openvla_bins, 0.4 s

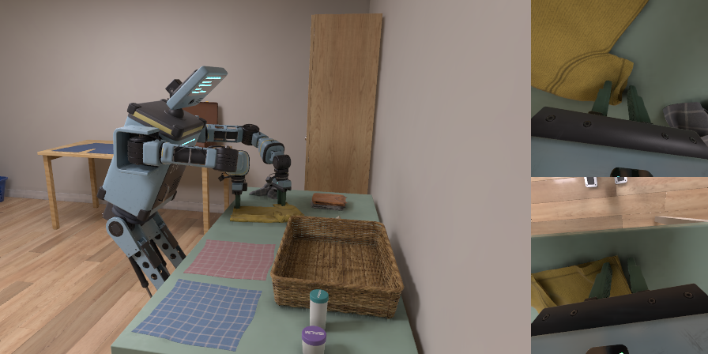R -135 139 1870, -2 97 24, 2 -24 97, 27. L 80 128 1923, 0 97 25, -46 -22 86, 27. Base. Camera 622, 1 -97 -25

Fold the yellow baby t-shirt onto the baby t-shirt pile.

128 127 127 127 128 128 51 128 128 128 128 128 128 51 128 128 128
